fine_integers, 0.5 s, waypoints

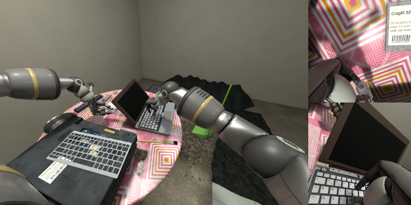R 732 210 75, 0 0 -100, 36 93 0, 7, tips 13 25 105, 13 53 106, 6 37 62, -8 34 55, -18 33 50. L 653 426 75, 45 -78 -43, 42 -25 88, 7, tips 13 -25 104, 13 -51 105, 5 -38 52, -9 -36 47, -18 -35 43. Camera 368 35 461, 72 32 -61, 40 -91 0
73205,21039,7500,5804,30865,-52,716,1275,2516,10456,1286,5307,10571,562,3676,6185,-840,3423,5524,-1806,3307,5015,65281,42565,7512,18779,7570,1832,682,1284,-2528,10425,1294,-5113,10524,547,-3826,5226,-870,-3608,4716,-1834,-3474,4298

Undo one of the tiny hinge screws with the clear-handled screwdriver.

73206,21044,7496,5803,30865,-53,703,1301,2584,10416,1273,5331,10575,559,3675,6192,-843,3424,5521,-1785,3317,5017,65428,42891,7229,18735,7303,1620,0,1445,-4819,9530,1770,-2770,9434,543,-3834,5228,-898,-3545,4690,-1777,-3401,4376
